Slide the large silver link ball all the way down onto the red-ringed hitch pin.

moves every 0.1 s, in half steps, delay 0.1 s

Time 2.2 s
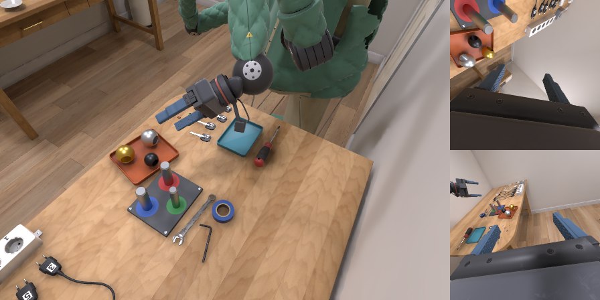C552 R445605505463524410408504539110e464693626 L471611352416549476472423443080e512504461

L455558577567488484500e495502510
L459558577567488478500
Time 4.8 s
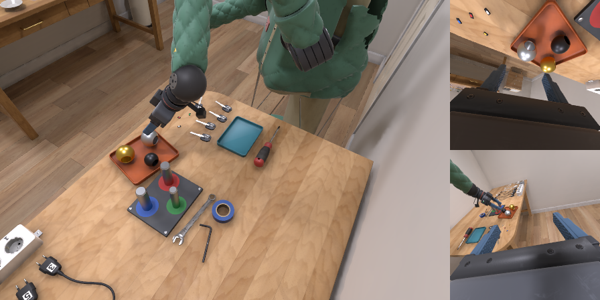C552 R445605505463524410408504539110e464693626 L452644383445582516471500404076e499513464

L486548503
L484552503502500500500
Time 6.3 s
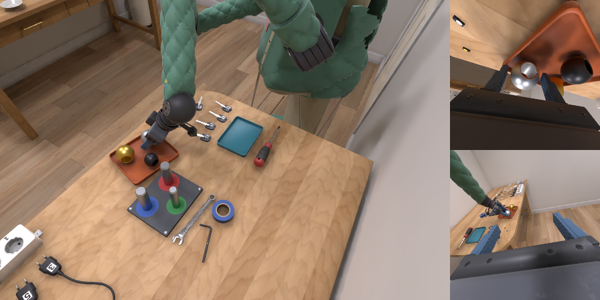C552 R445605505463524410408504539110e463693626 L445666385445582517471500404068e485524456

L502498500500500500460
L502498500500500500460
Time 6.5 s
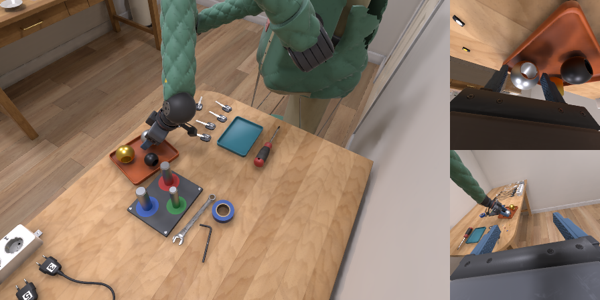C552 R445605505463524410408504539110e463693626 L445666385445582517471500404068e485524456

L502498500500500500490
L502498500500500500490
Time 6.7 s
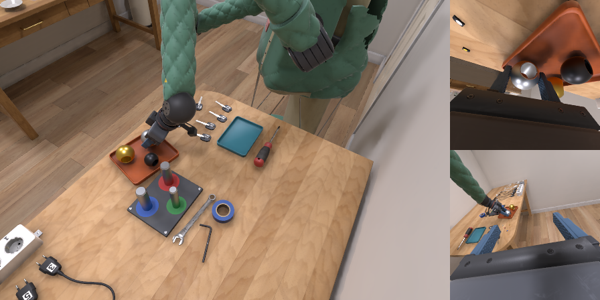C552 R445605505463524410408504539110e463693626 L445666385445582517471500404055e485524456

L502498500500500500490
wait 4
L502480500
L502458498
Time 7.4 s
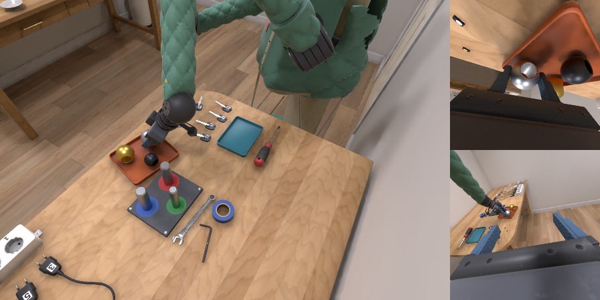C552 R445605505463524410408504539110e463693626 L445666385445582517471500404055e485524456

L502430494498502500500
L501412492496508502500e534468524
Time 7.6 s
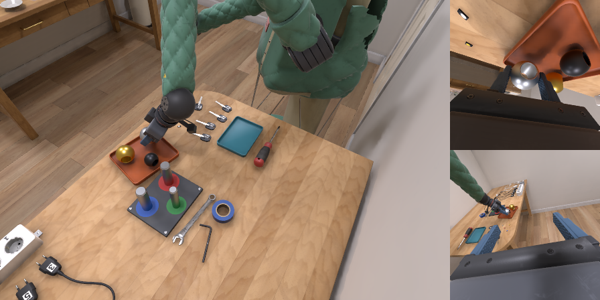C552 R445605505463524410408504539110e463693626 L445661385446582517471500404055e487522458

L499404484485526511500e539464511
L496408476473544520500e538468498
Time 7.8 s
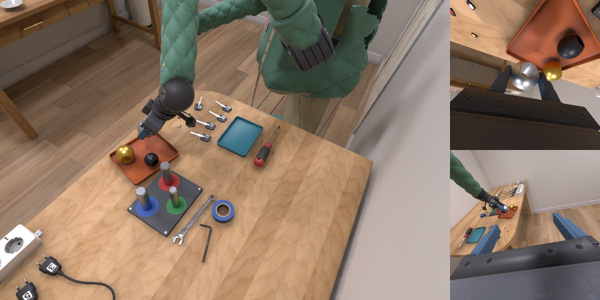C552 R445605505463524410408504539110e463693626 L445652384445582517467498406055e491519461

R502498498 L498430474466554524500e527480484
L498448474460556525500e521484477
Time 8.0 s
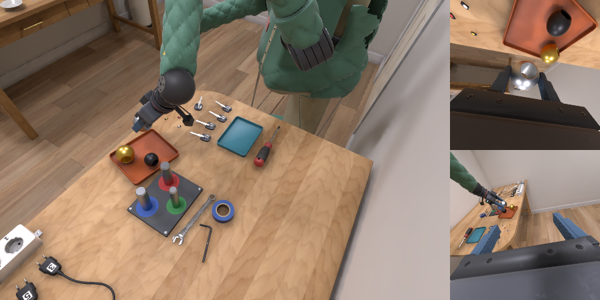C552 R445605505463524410408504539110e464693626 L444643381442579519451484415055e496514462

L502460474458554525500
L504466474456552525500
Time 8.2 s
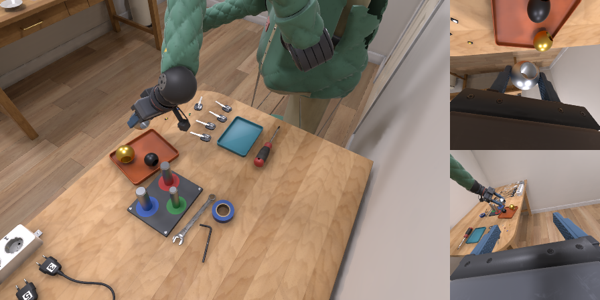C552 R445605505463524410408504539110e464693626 L444638378438576519434463434055e501511458

L508472471454550525500
L510474469450548525500
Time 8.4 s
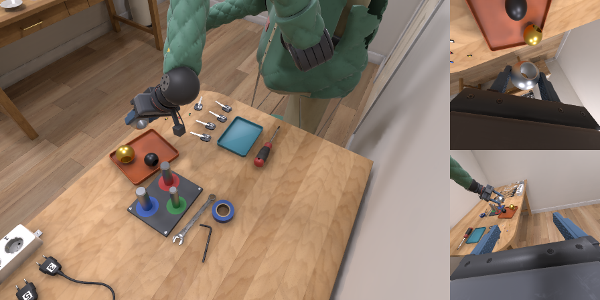C552 R445605505463524410408504539110e464693626 L444636376436574519429452449055e501510457

L514478467448548525500
L518482467445544524500e500500474
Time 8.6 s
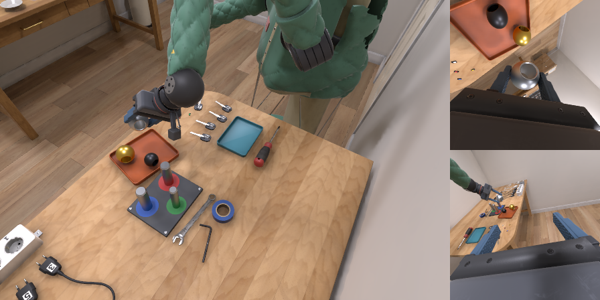C552 R445605505463524410408504539110e464693626 L445633372432571517427437472055e503509455

L522486465443540522500e497504478
L526488464439538520500e491508485
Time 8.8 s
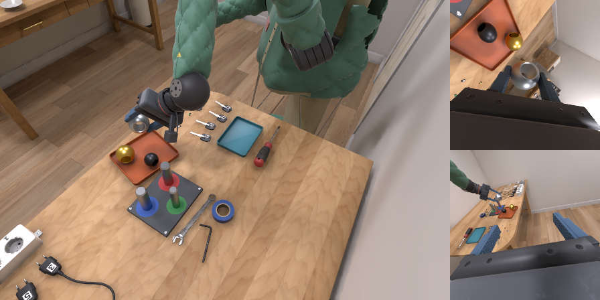C552 R445605505463524410408504539110e464693626 L447632369428568514431428497055e504509452

L528492466437536516500e484512493
L530492464435534514500e478516497
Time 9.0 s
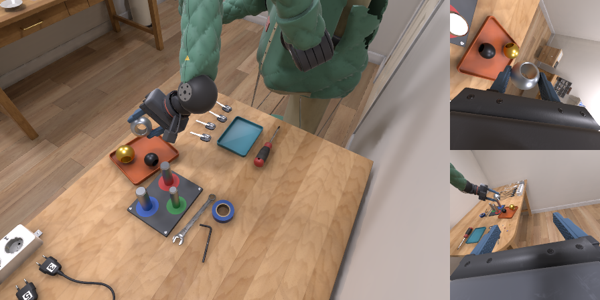C552 R445605505463524410408504539110e464693626 L449632365425566509437425522055e504509451

L532496464435530510500e468524504
L534500464430526507500e461530513
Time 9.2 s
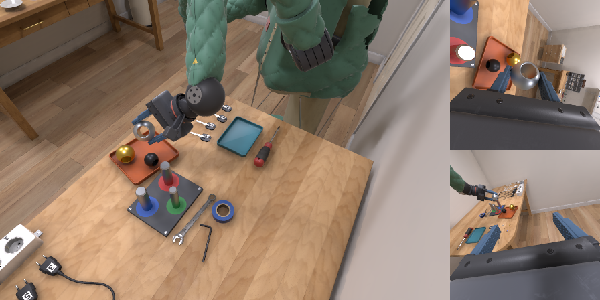C552 R445605505463524410408504539110e464693626 L452631361423563503445430547055e503510451

L534504464430522503500e449538517
L536508464430520499500e439548520
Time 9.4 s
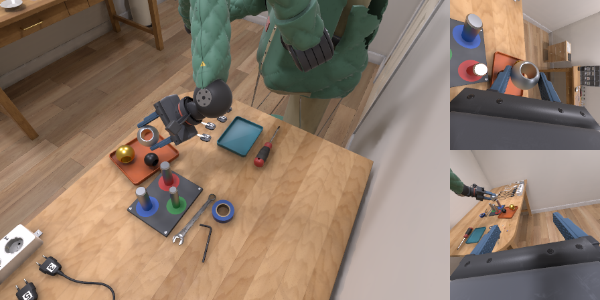C552 R445605505463524410408504539110e464693626 L455632357421561494452444567055e499512452

L534514466437516494500e437554518
L534518468447512493500e439556512
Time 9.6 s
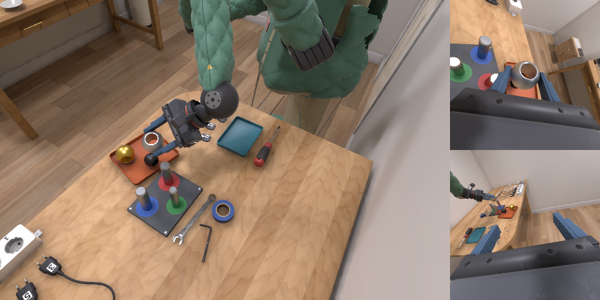C552 R445605505463524410408504539110e464693626 L459633353421559485457463582055e494516454

L528518472464508494500e450548499
L525520476476504496500e459540491
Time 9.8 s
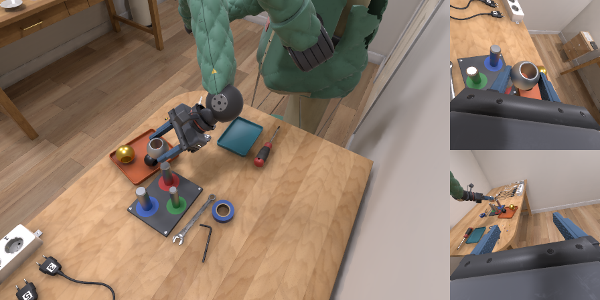C552 R445605505463524410408504539110e464693626 L462636350422558478459479589055e489521455

L517516485486502497500e473528488
L511510491e481520489
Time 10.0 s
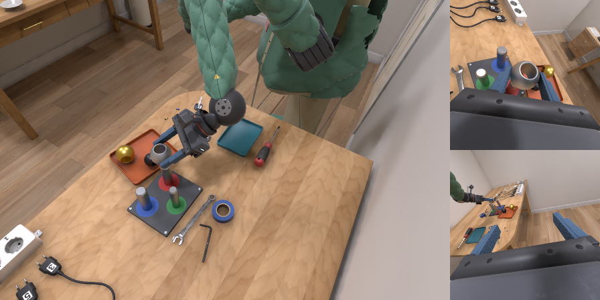C552 R445605505463524410408504539110e464693626 L464638347422557475460486591055e485524454

L506502496e488514493
L504498498e492510497
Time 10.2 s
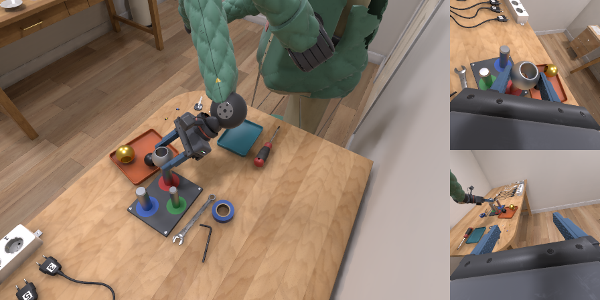C552 R445605505463524410408504539110e464693626 L465639346422557474460487591055e483526453

Le492508501
L502496502
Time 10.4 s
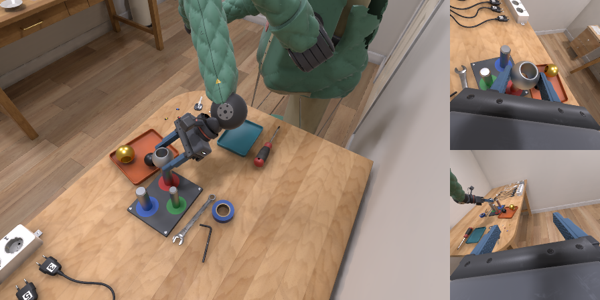C552 R445605505463524410408504539110e464693626 L465640346422558474460487591055e483526452

hold
hold
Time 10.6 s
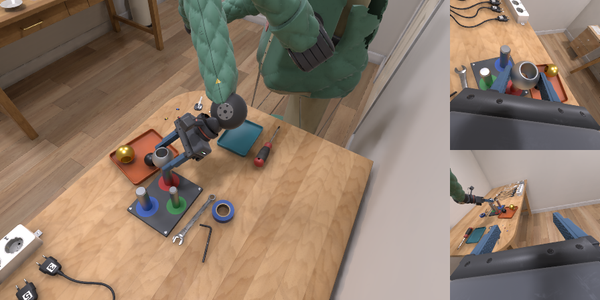C552 R445605505463524410408504539110e464693626 L465640346422558474460487591055e483526453

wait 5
L502498502
L502502502498500502500
L502506502
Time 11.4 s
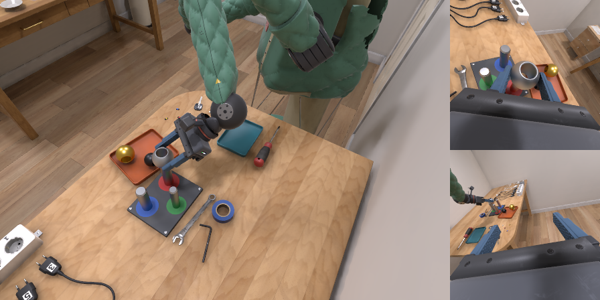C552 R445605505463524410408504539110e464693626 L465640346422558474460487591055e483526453

L502506500
L502506500
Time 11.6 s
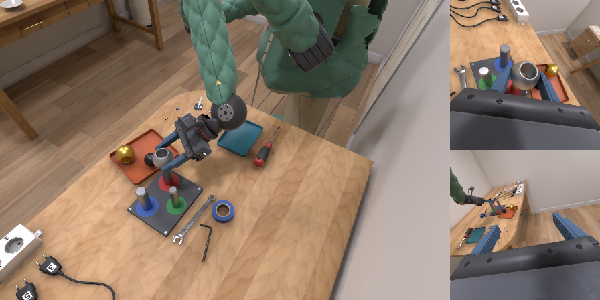C552 R445605505463524410408504539110e464693626 L464641347422557474460488591055e482528452

L502506502e491512493
L502508502e491510493
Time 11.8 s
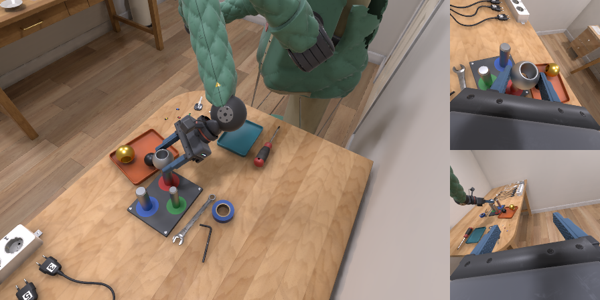C552 R445605505463524410408504539110e464693626 L464642346422557474460488591055e481528451

L504506500e490512495
L504506500e488516497
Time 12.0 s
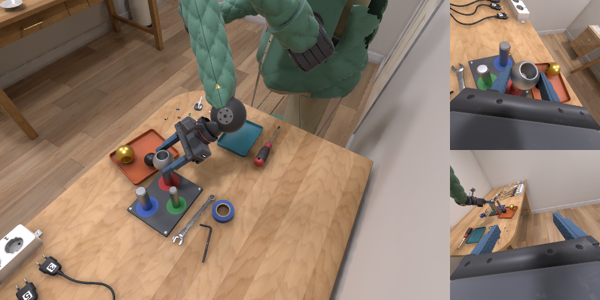C552 R445605505463524410408504539110e464693626 L464643347422557474461488591055e481528451

L502506502e490514495
L502508502e490514495
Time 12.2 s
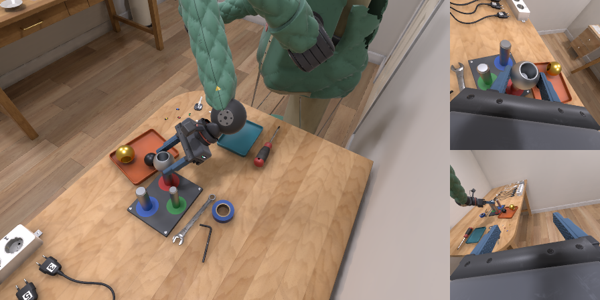C552 R445605505463524410408504539110e464693626 L464644346422557474461488591055e480529450

L502508502e488514495
L502508500e488516495
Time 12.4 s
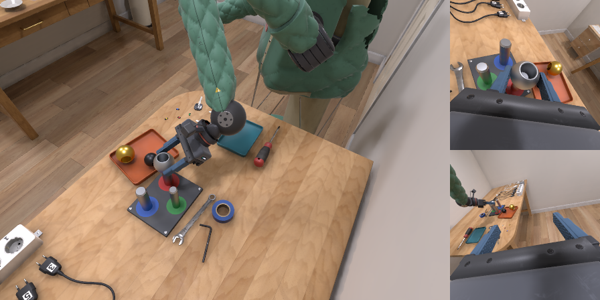C552 R445605505463524410408504539110e464693626 L464646347422557474460488591055e479530449

L502506500e490514495
L502504502e492514497
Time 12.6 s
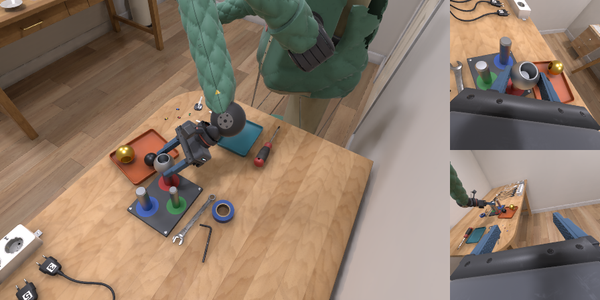C552 R445605505463524410408504539110e464693626 L464647346422557474460488591055e479531449

Le492510499
hold
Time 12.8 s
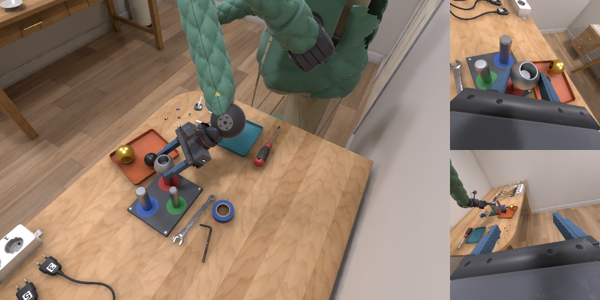C552 R445605505463524410408504539110e464693626 L464648346422557474461488591055e479531448

hold
L502508502
L502522502
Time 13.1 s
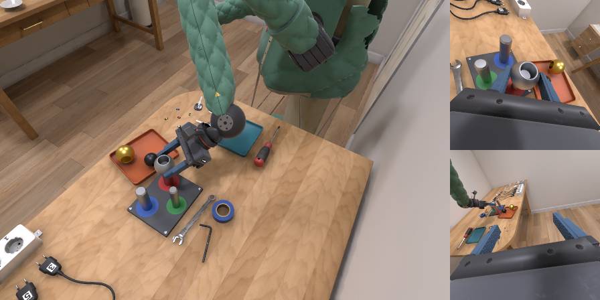C552 R445605505463524410408504539110e464693626 L464648346422557474460488591055e478532448

L502536502e476530477
L502540502e476534475
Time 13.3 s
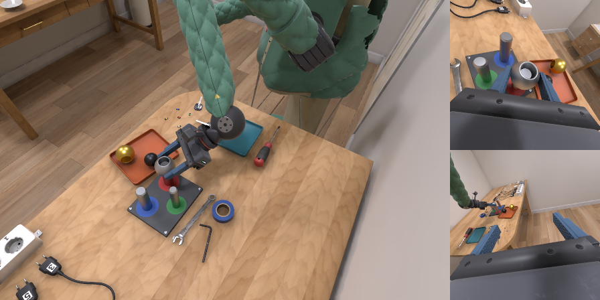C552 R445605505463524410408504539110e464693626 L464651347422557474460488591055e477533447

L502542502e474538476
L502540502e475538480
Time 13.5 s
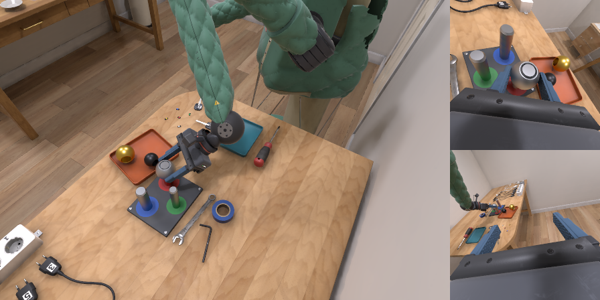C552 R445605505463524410408504539110e464693626 L464655346422557474461488591055e475536444

L502530502e479532483
L502522502e483526487
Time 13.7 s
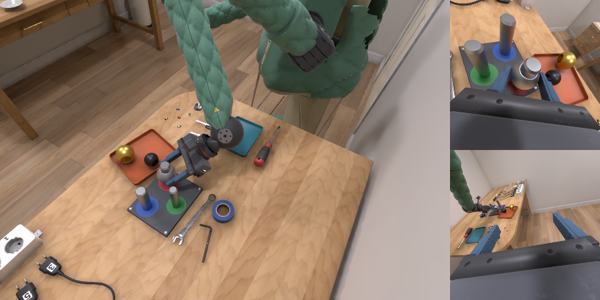C552 R445605505463524410408504539110e464693626 L464660346422557474460488591055e473539442

L502514502e488520493
L502510502e490518495
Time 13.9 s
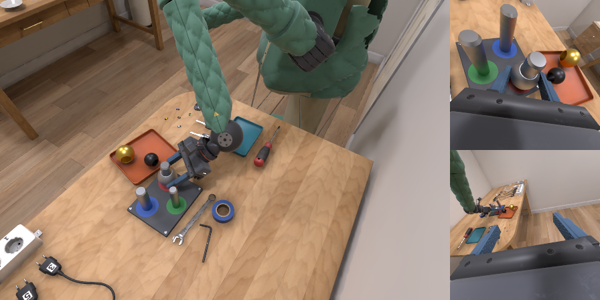C552 R445605505463524410408504539110e464693626 L464663346422557474460488591055e471541440

L502504502e492514499
L502500502e492512501
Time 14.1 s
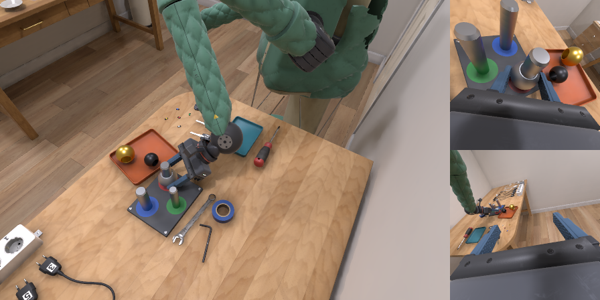C552 R445605504463524410408504539110e464693626 L464665346422557474460487591055e471543439

Le494510502
L502500502
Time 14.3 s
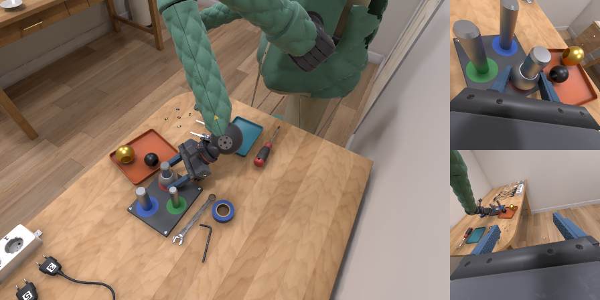C552 R445605505463524410408504539110e464693626 L464665347422557474460487591055e470543439

hold
hold
L502496500
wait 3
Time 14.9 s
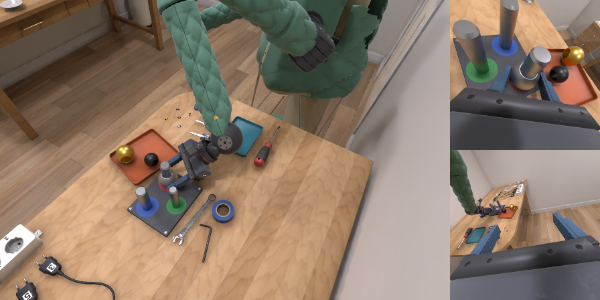C552 R445605505463524410408504539110e464693626 L464665346422557474461487591055e470543439

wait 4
L502496500500500500515
hold
hold
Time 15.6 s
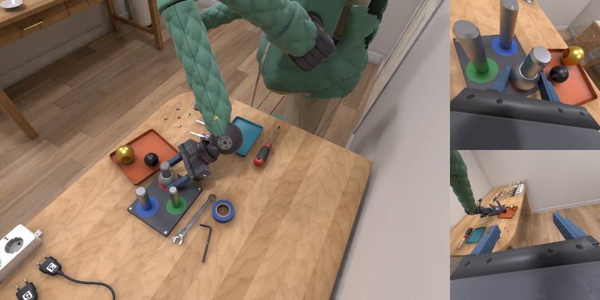C552 R445605505463524410408504539110e464693626 L464665346422557474461487591055e470543439

L502498502
L506494504
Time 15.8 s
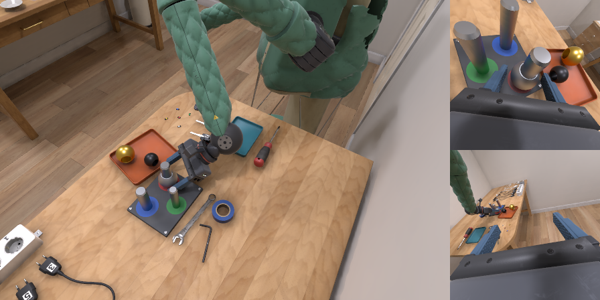C552 R445605505463524410408504539110e464693626 L464665346422557474461487591070e470543439

L518478507
L533458512e517474517
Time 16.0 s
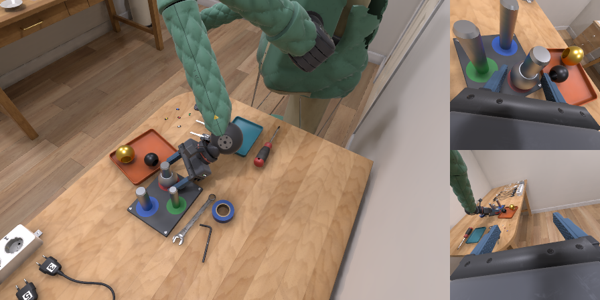C552 R445605505463524410408504539110e464693626 L465665347422557474461487591070e471543439

L547434517e530456526
L553418519e539446538
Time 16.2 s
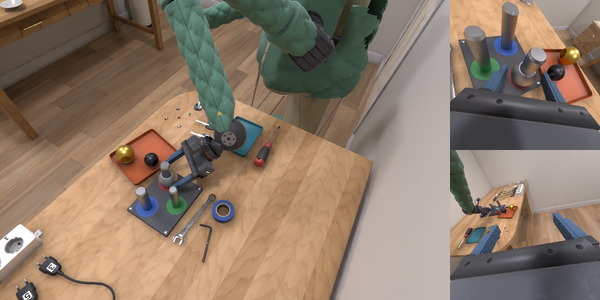C552 R445605505463524410408504539110e464693626 L469659348422557474460487591070e475537442

L553408519e545440547
L547408517e549442551
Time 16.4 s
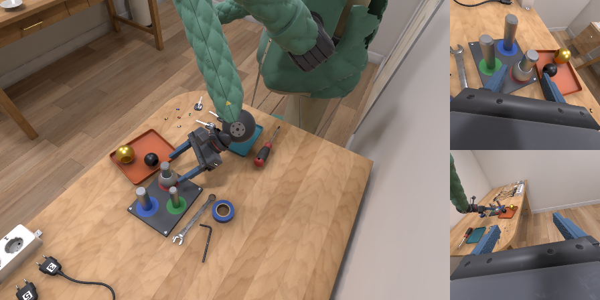C552 R445605505463524410408504539110e464693626 L473653350422557474460488591070e477533444

L539422513e541454545
L529440510e529468538
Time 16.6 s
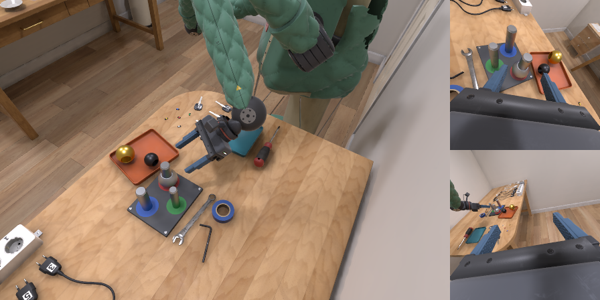C552 R445605505463524410408504539110e464693626 L478643351422557474460488591070e483526449

L516466505
hold
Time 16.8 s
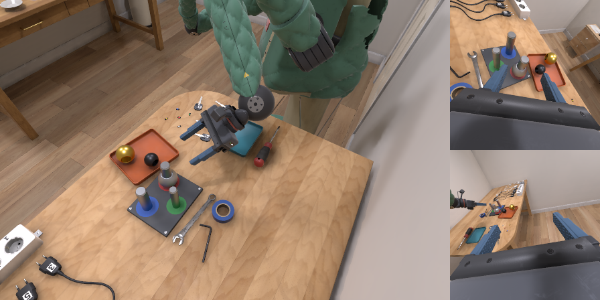C552 R445605505463524410408504539110e464693626 L482636353422557474460488591070e488521453

hold
hold
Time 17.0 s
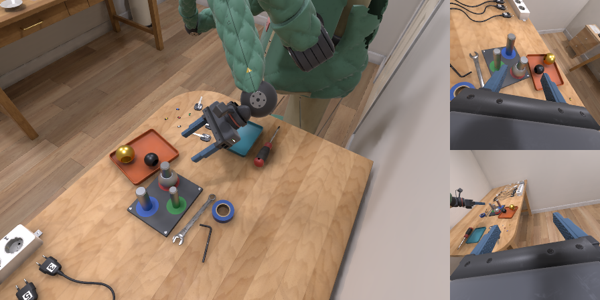C552 R445605505463524410408504539110e464693626 L482635353422557474460488591070e488521453

hold
hold
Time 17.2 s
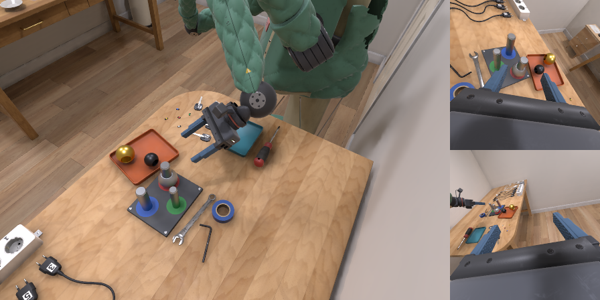C552 R444605505463524410408504539110e464693626 L482635353422557474460488591070e488521453

hold
hold
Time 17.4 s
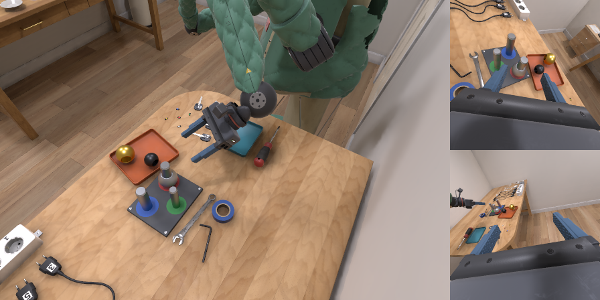C552 R445605505463524410408504539110e464693626 L482635353422557474461488591070e488521453

hold
hold
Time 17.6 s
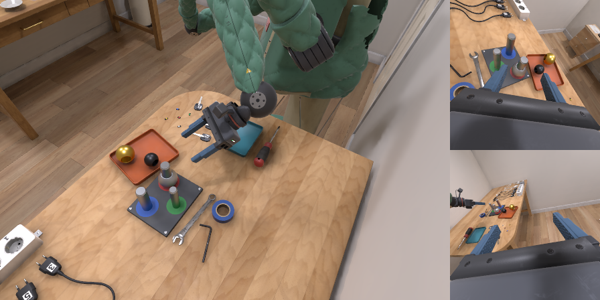C552 R445605505463524410408504539110e464693626 L482635353422557474461488591070e488521453

hold
hold
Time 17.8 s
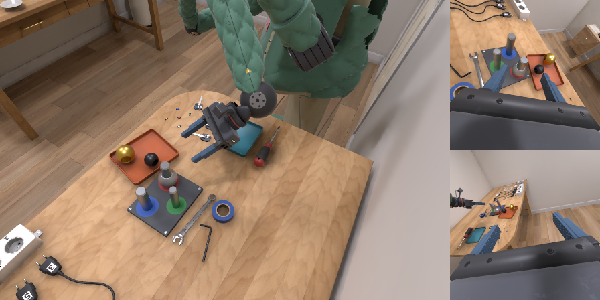C552 R445605505463524410408504539110e464693626 L482635353422557474461488591070e488521453

done
